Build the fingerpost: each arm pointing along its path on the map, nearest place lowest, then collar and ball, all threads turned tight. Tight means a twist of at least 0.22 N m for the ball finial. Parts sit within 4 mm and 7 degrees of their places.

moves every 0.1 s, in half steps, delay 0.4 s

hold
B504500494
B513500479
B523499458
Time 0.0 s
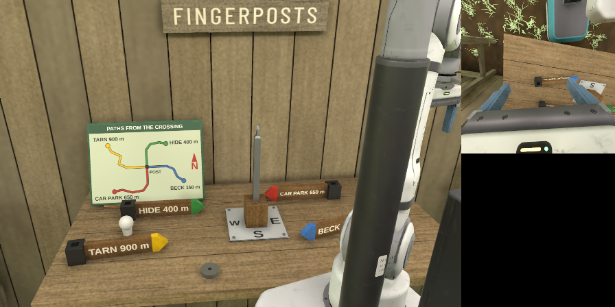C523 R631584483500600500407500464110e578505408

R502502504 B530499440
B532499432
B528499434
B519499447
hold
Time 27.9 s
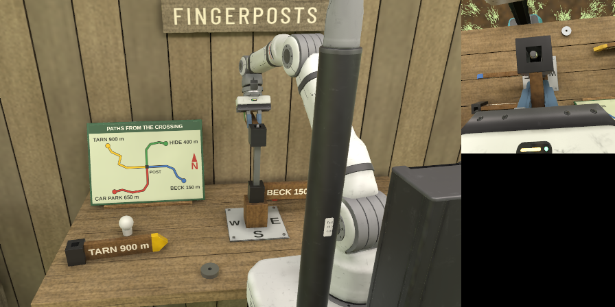C523 R516606536505591458401500488018e543531475

R503542499
R503554499
R502566501
R500574500
R501576498
R501574498
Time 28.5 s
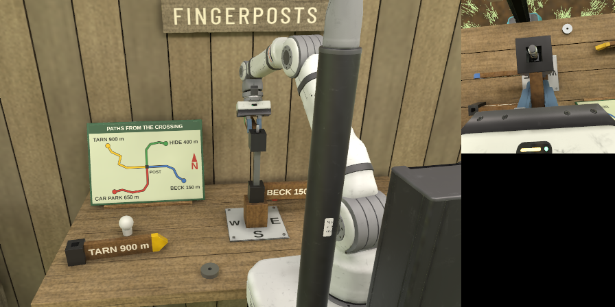C523 R516610536505591458401500488018e542532476

R501566498
R501556498
R501538498
R501522498
R501514498
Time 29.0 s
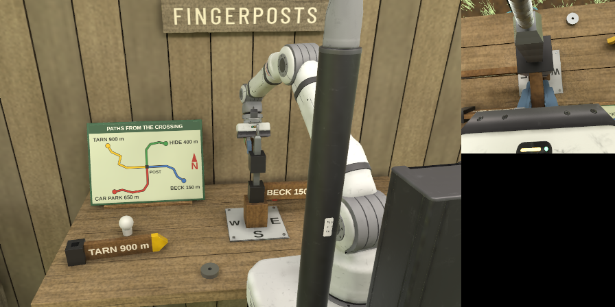C523 R517632536505591458401500488018e541538481

R501510498
hold
hold
R500496500
hold
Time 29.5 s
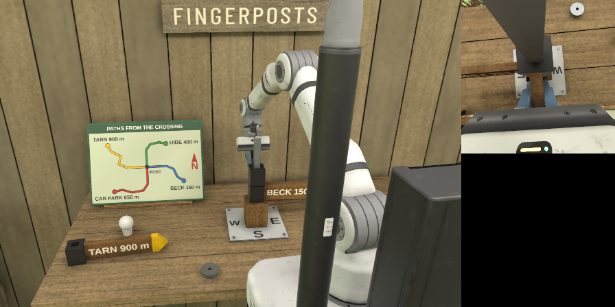C523 R517642536505591458401500489018e540542484

hold
hold
R500496500
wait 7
R501500498500500500534
hold
R501502498
hold
hold
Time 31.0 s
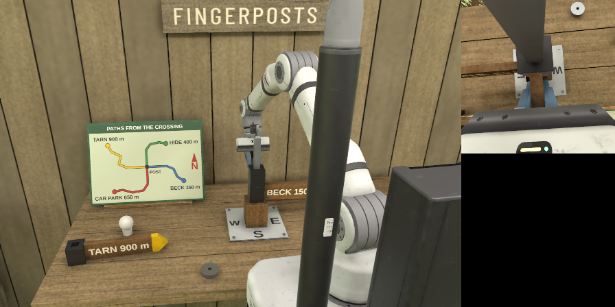C523 R517643536505591458401500488018e540543485

hold
hold
hold
hold
hold
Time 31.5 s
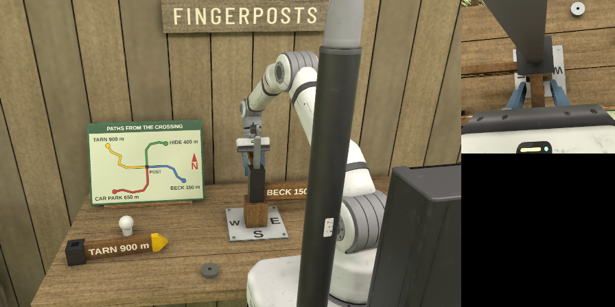C523 R517643536505591458401500488050e540543485

R500498500
R500496500
R500494500
R499482504
R499466512500496500500
R500440514500490500500
R501420516500482500500
R509414516500472500500
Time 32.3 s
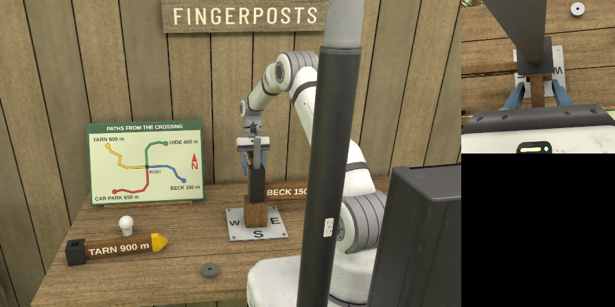C523 R517642536505591458401500488052e540543484

R520426516498466499500
R543454522498458499500
R564484530500452500500
R588516539500446500500
R602536546498440499500
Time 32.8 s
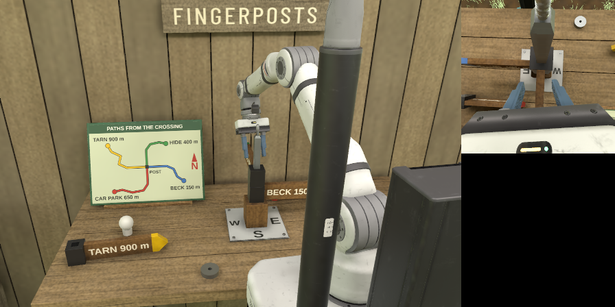C523 R517627540510591459403500476052e540540482

R610554549498436499500
R611564547500438500500
R607570545500440500500
R605572546501440498500
R603574547501442498500
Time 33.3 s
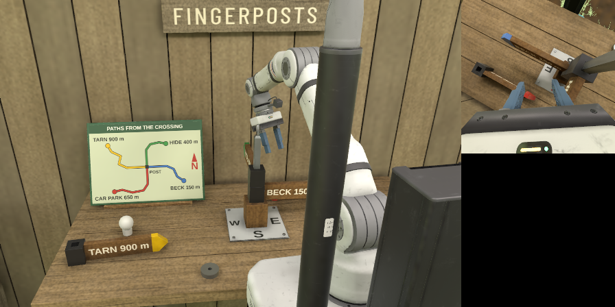C523 R538626550529590468426500432052e544540484

R603576545501444498500
R599574544500446500500
R591568544502448501500
R577562536502456501500
R559556527503466499500
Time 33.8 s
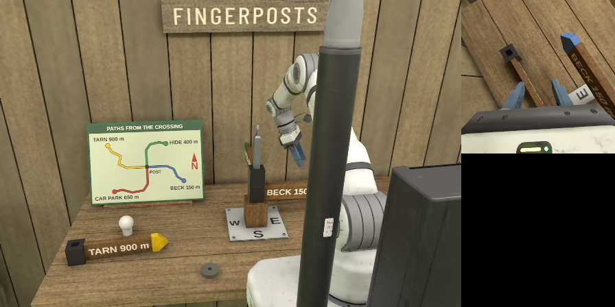C523 R565644562542590487471499404052e552545489

R535546517503478499500
R519536508
R506520502500496500500
R502508501
hold
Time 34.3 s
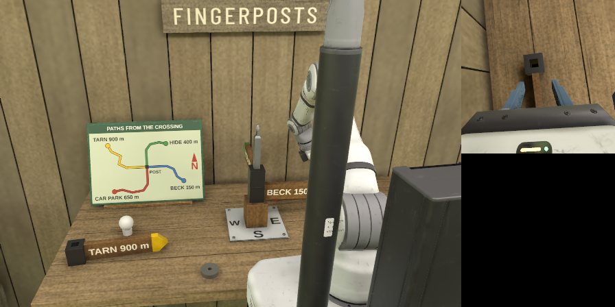C523 R585660571544590504509500400052e562551494

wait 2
R500512500
R500528500
R499552502
R499564502500502500481
R500564500
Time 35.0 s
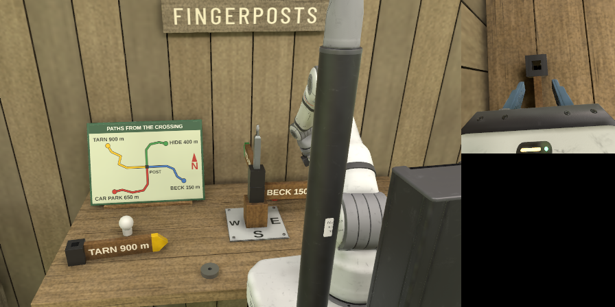C523 R586664572544590505512500401052e563554496

R502552501
R500538500
R500526500
R500514500
hold
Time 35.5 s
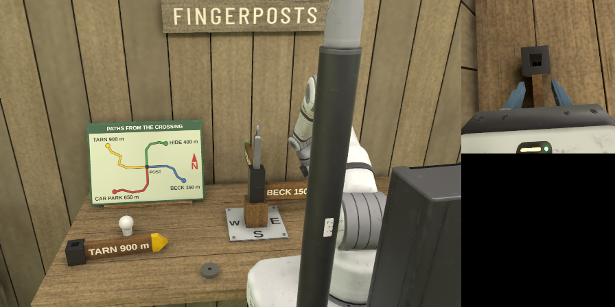C523 R586675572544590504511499401050e563562500

hold
R500498500502500501467
hold
R500498500500500500500
hold
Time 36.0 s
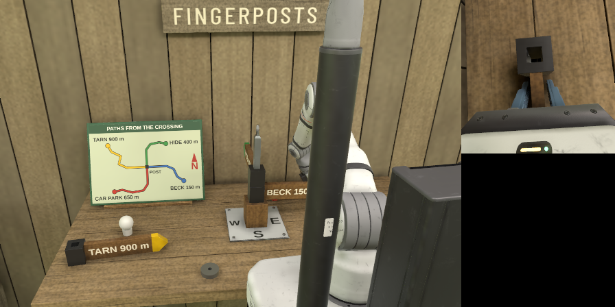C523 R587683573544590504511500401033e563566502

hold
hold
hold
hold
R498482499500496500500
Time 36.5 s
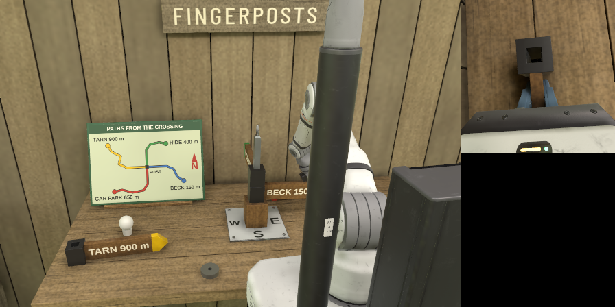C523 R587683573543590505511500401018e563566502

R497458498500492500500
R492422494500484500500
R488390489500474500500
R484370484500464500500
R481364482500460500500
R477364474500456500500
R471366468499454502500
